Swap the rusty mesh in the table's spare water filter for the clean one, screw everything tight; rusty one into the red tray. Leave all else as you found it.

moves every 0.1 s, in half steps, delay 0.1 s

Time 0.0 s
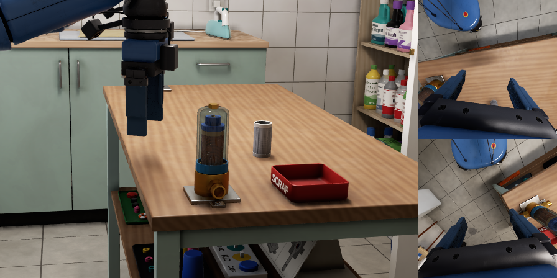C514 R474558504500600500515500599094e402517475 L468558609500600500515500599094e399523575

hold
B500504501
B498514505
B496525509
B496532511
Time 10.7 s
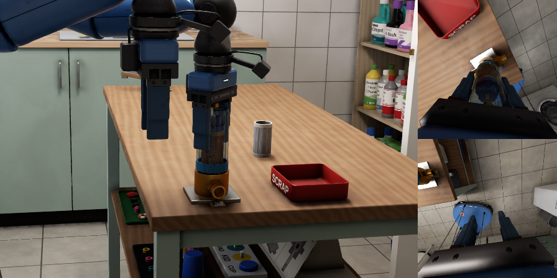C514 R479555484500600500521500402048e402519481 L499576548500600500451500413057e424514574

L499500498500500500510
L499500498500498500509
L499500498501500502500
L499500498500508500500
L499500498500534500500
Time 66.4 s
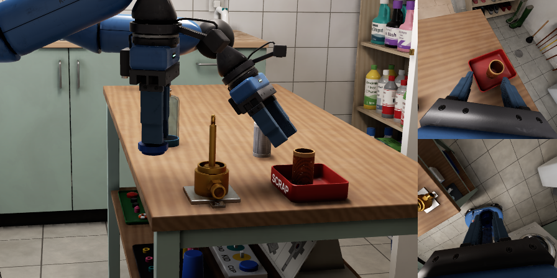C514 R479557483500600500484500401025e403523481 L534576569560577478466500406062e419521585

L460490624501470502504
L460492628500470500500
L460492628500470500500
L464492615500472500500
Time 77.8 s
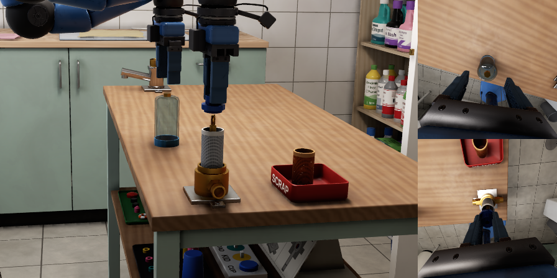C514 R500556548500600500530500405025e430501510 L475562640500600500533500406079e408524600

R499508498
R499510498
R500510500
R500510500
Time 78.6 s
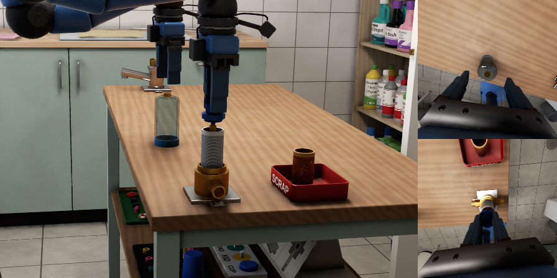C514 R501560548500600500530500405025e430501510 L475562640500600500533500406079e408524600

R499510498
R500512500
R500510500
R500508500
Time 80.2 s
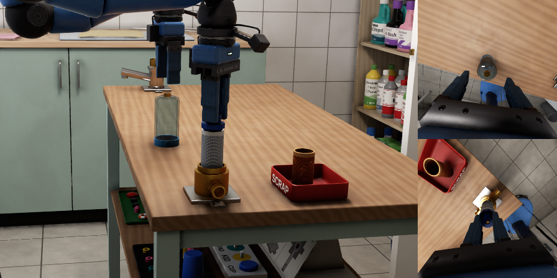C514 R500564547500600500445500416025e430501510 L475562639500600500533500406079e408524600

R501500506500610500500
R501500506500610500500
R504500507500610500500
R504500507500612500500
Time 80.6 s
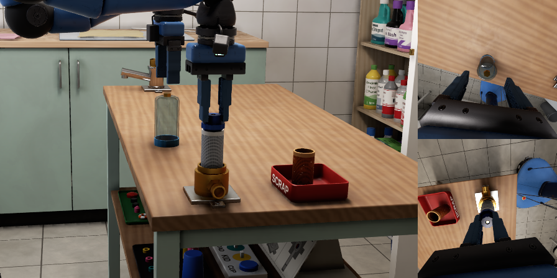C514 R500564547500600500400500495025e430501510 L475562639500600501533500406079e408524600

R505500509499612498500
R507500508501610497500
R507500508501610497500
R508500507501612497500
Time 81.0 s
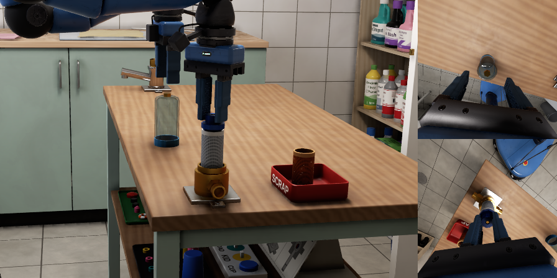C514 R499564547499600499422500563025e430501510 L475562639501600501533500406079e408524600

R508500507501612497500
R510500506501612497500
R510500506501610497500
R511500503501610497500
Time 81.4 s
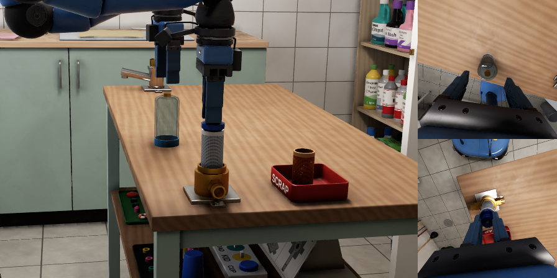C514 R499564548499600500495500600025e430501510 L475562640501600500533500406079e408524600

R511500503498612497500
R511500503498612497500
R510500501499610498500
R509500500499610498500
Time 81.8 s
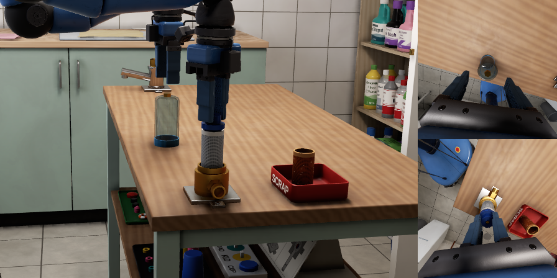C514 R499564548499600500571501571025e430501510 L475562640501600500533500406079e408524600

R509500500499612498500
R508500498499612498500
R508500498499610498500
R506500499499610498500
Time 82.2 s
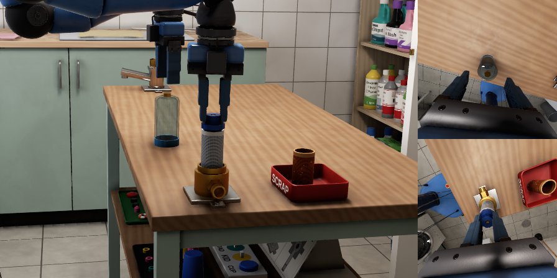C514 R500564549499600501599501485025e430501510 L475562640500600500533500406079e408524600

R505500497497608499500
R503498498497592499500
R503498498497568499500
R502498499499536498500
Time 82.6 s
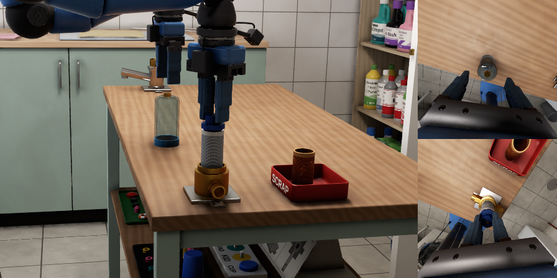C514 R500564548500600501571500430025e430501510 L475562640500600500533500406079e408524600

R502498499499512498500
hold
hold
R502498499500502500510
R502498499500502500509
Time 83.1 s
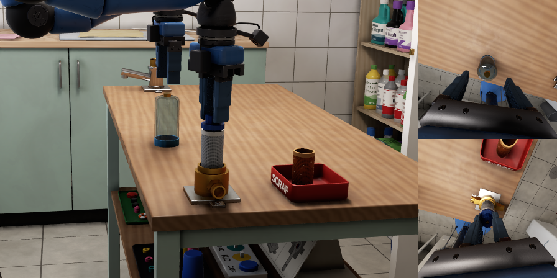C514 R500564548500600501564500423025e430501510 L475562640500600500533500406079e408524600

hold
R502498499499494498500
R500500500500470500500
R498502501500442500500
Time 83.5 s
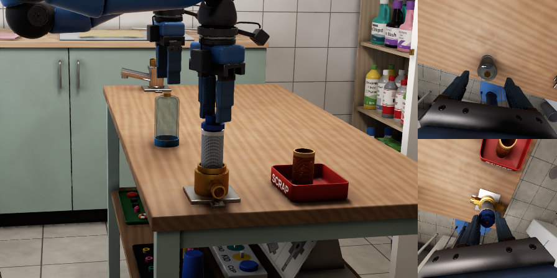C514 R501564548500600500564500423034e430501510 L475562640500600500533500406079e408524600

R497500499500416500500
R497500499498398501500
R500500500500392500500
R500498500500390500500
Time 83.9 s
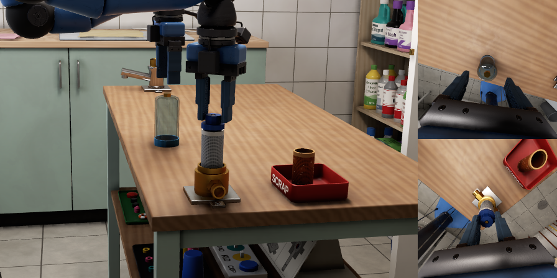C514 R501564548500600500596500473034e430501510 L475562640500600500533500406079e408524600

R499500498500390500500
R500500500500390500500
R500500500500392500500
R500498500500392500500
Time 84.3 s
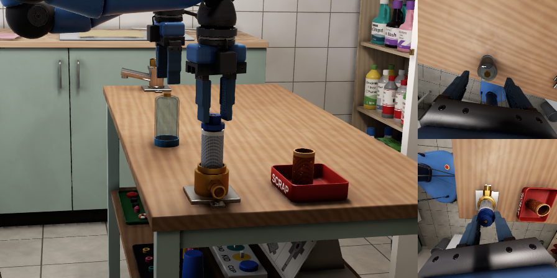C514 R501564548500600500579500562034e430501510 L475562640500600500533500406079e408524600

R500500500500390500500
R500500500500390500500
R500498500500390500500
R500498500500390500500
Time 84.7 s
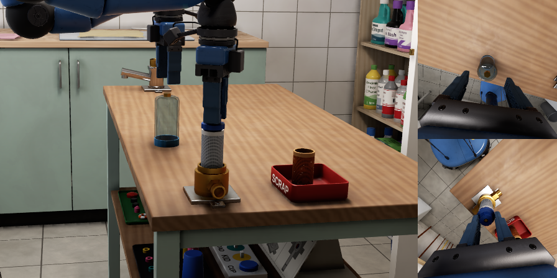C514 R501564548500600500507500600034e430501510 L475562640500600500533500406079e408524600

R499500498500390500500
R499500498500390500500
R498500501500390500500
R500498500500390500500
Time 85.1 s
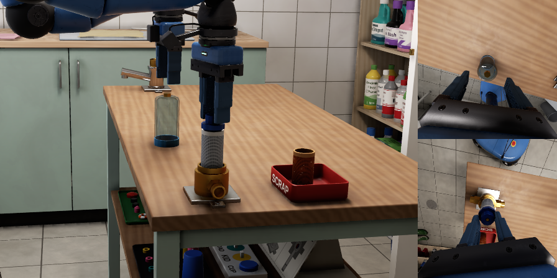C514 R501564548500600501438500579034e430501510 L475562640500600500533500406079e408524600

R500498500499390498500
R500500500499392498500
R498500501498392501500
R500500500498392501500
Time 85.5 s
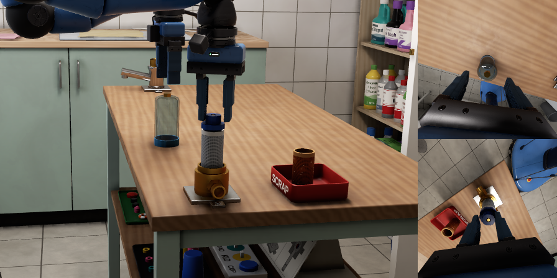C514 R501564548500600500400500507034e430501510 L475562640500600500533500406079e408524600

R500500500500406500500
R501500497500428500480
R502500499500458500500
R500500500500484500500
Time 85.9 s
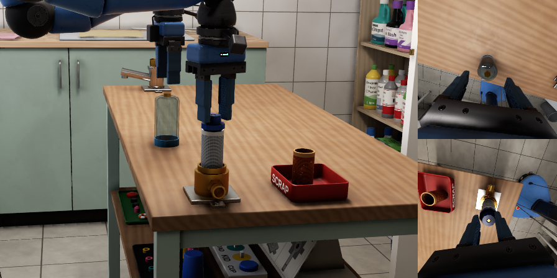C514 R501564548500600500419500441034e430501510 L475562640500600500533500406079e408524600

R501500502502498499500
R505498504502508499500
R504498502501532497500
R504498502501560497500
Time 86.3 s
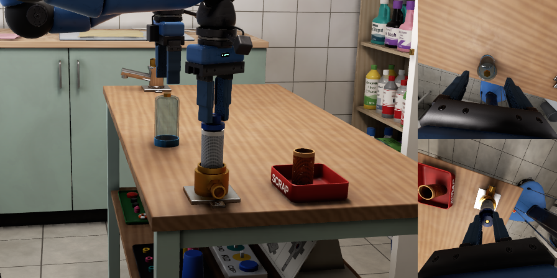C514 R500564548499600500420499440026e430501510 L475562639500600500533500406079e408524600

R505498504502586499500
R505498504501604497500
R505498504501610497500
R506498503501612497500
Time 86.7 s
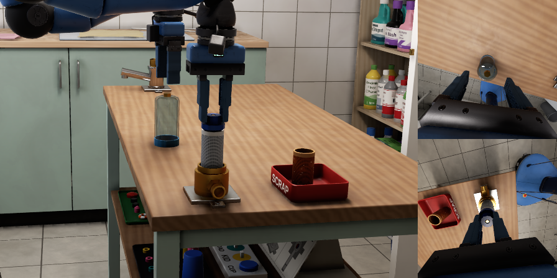C514 R500564548500600500400499491026e430501510 L475562640500600500533500406079e408524600

R506498503501612497500
R506498503501612497500
R506498503501612497500
R506498503499612498500
